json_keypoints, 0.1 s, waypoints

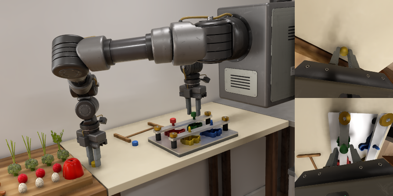R 479 -10 933, 0 0 -100, -97 -26 0, 36. L 468 476 856, 0 0 -100, -95 -33 0, 25. Base. Camera -558 850 1347, 83 -50 -24, -53 -84 -8
{"right": {"points": [479.3, -9.4, 1052.6, 505.8, -2.6, 932.5, 452.0, -17.0, 932.7]}, "left": {"points": [467.1, 475.8, 975.7, 446.4, 468.2, 855.7, 488.7, 482.8, 855.8]}, "base": [0.0, 0.0, 0.000]}

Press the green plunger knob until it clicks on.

{"right": {"points": [479.4, -9.4, 1070.6, 505.8, -2.6, 950.5, 452.0, -16.9, 950.8]}, "left": {"points": [467.5, 476.3, 975.9, 448.5, 469.3, 856.0, 486.3, 481.9, 855.9]}, "base": [0.0, 0.0, -0.001]}
